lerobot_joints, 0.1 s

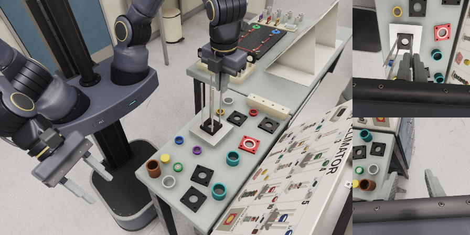R joints -16 14 -23 117 22 13 129, 511 -216 177, 60 22 -77, 35 -94 0, 48. L joints 8 30 25 86 -33 75 -63, 502 200 196, 0 1 -100, 100 4 0, 5. Torso joints 584. Base. Camera 834 -220 630, -56 41 -72, 67 74 -9
{"right_j1.pos": -16.0, "right_j2.pos": 13.8, "right_j3.pos": -22.7, "right_j4.pos": 117.3, "right_j5.pos": 21.8, "right_j6.pos": 13.3, "right_j7.pos": 128.9, "right_grip.pos": 43, "left_j1.pos": 8.3, "left_j2.pos": 29.8, "left_j3.pos": 24.6, "left_j4.pos": 85.8, "left_j5.pos": -33.0, "left_j6.pos": 74.8, "left_j7.pos": -62.5, "left_grip.pos": 5, "t1.pos": 584.3, "forward.pos": 0.0, "left.pos": 0.0, "turn_left.pos": 0.0}

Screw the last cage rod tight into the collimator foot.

{"right_j1.pos": -15.9, "right_j2.pos": 13.7, "right_j3.pos": -22.7, "right_j4.pos": 117.3, "right_j5.pos": 21.8, "right_j6.pos": 13.3, "right_j7.pos": 128.8, "right_grip.pos": 43, "left_j1.pos": 11.8, "left_j2.pos": 30.6, "left_j3.pos": 30.0, "left_j4.pos": 86.1, "left_j5.pos": -35.1, "left_j6.pos": 75.9, "left_j7.pos": -90.1, "left_grip.pos": 0, "t1.pos": 584.3, "forward.pos": -0.1, "left.pos": 0.1, "turn_left.pos": 0.0}
